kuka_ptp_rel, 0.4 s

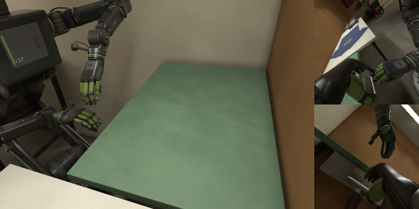R joints 4 24 -69 110 -81 -61 93, 386 -9 734, 81 13 -58, 57 8 82, 36, tips 15 21 124, 21 72 125, 3 72 125, -12 72 122, -27 75 109. L joints 105 37 -112 118 90 -34 6, 394 14 872, 2 -3 -100, -27 96 -4, 76, tips 15 -1 124, 21 -92 126, 4 -92 125, -12 -93 122, -27 -91 109. Torso joints 328. Base. Camera 974 -471 1271, -43 72 -55, 88 47 -7

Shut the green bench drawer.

R: PTP_REL {A1 -1.69, A2 0.98, A3 -0.90, A4 2.63, A5 -1.07, A6 -1.26, A7 -1.14}
R: GRIP(35.4)
R: SET_middle({middle_x 0.9, middle_y -0.1, middle_z 0.2})
L: PTP_REL {A1 0.04, A2 0.01, A3 0.02, A4 0.00, A5 0.06, A6 -0.03, A7 -0.02}
L: GRIP(75.7)
